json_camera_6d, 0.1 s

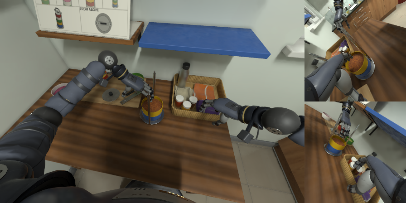R 247 63 520, -14 44 89, -54 -78 30, 59, tips 15 10 125, 24 84 126, 7 84 126, -10 40 66, -21 39 60. L -76 -17 603, 0 61 79, -98 -16 12, 96, tips 15 26 115, 21 -120 115, 4 -120 116, -13 -120 113, -28 -117 92. Base. Head 8 52. Camera 596, 0 -62 -79
{"right": {"position": [0.247, 0.063, 0.520], "rotation": [-0.828, 0.439, -0.349, -0.543, -0.783, 0.304], "gripper": 0.059, "thumb": [0.015, 0.010, 0.125], "index": [0.024, 0.084, 0.126], "middle": [0.007, 0.084, 0.126], "ring": [-0.010, 0.040, 0.066], "little": [-0.021, 0.039, 0.060]}, "left": {"position": [-0.076, -0.017, 0.603], "rotation": [-0.196, 0.774, -0.602, -0.981, -0.157, 0.117], "gripper": 0.096, "thumb": [0.015, 0.026, 0.115], "index": [0.021, -0.120, 0.115], "middle": [0.004, -0.120, 0.116], "ring": [-0.013, -0.120, 0.113], "little": [-0.028, -0.117, 0.092]}, "base": [0.000, 0.000, 0.000], "head": [0.140, 0.908]}

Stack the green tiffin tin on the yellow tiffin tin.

{"right": {"position": [0.245, 0.063, 0.520], "rotation": [-0.828, 0.440, -0.348, -0.544, -0.782, 0.304], "gripper": 0.059, "thumb": [0.015, 0.010, 0.125], "index": [0.024, 0.084, 0.126], "middle": [0.007, 0.084, 0.126], "ring": [-0.010, 0.040, 0.067], "little": [-0.021, 0.040, 0.059]}, "left": {"position": [-0.112, -0.024, 0.616], "rotation": [-0.152, 0.777, -0.611, -0.988, -0.122, 0.092], "gripper": 0.096, "thumb": [0.016, 0.027, 0.115], "index": [0.021, -0.120, 0.115], "middle": [0.004, -0.121, 0.116], "ring": [-0.013, -0.121, 0.113], "little": [-0.028, -0.117, 0.092]}, "base": [0.000, 0.000, 0.000], "head": [0.142, 0.908]}
